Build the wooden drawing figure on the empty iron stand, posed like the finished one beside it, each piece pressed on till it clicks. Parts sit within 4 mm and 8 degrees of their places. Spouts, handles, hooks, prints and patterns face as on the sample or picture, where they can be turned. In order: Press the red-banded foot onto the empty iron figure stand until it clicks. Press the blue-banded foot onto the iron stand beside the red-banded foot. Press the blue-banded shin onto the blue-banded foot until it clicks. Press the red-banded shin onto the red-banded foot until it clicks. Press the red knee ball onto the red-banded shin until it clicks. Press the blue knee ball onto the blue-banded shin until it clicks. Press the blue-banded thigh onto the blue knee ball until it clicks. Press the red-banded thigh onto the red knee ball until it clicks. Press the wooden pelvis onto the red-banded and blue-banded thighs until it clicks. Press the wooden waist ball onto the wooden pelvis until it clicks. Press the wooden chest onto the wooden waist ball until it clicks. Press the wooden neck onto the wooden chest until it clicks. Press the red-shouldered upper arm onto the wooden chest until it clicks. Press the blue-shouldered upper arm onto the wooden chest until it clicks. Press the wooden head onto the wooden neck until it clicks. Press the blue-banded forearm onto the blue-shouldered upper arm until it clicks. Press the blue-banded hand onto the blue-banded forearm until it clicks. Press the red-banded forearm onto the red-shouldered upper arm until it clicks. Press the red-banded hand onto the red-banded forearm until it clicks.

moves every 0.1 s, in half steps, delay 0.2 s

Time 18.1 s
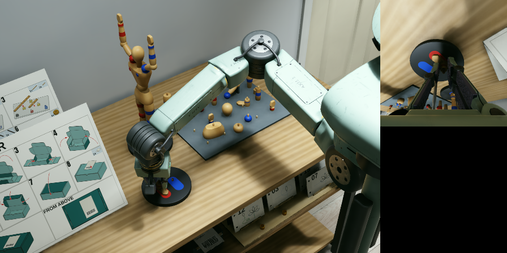C542 R466753479502595532400499507017e535675514

R500498500
R500496500
hold
hold
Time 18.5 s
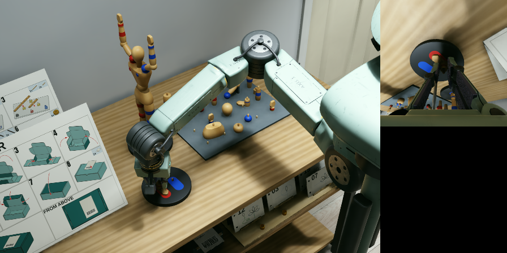C542 R466753479502595531400499508017e535675514

R500500500
hold
hold
hold
R500500500500500500516
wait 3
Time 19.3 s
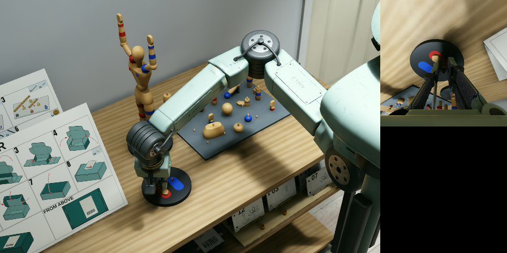C542 R466753479502595531400499508021e535675514

hold
hold
R502492498
R504474494
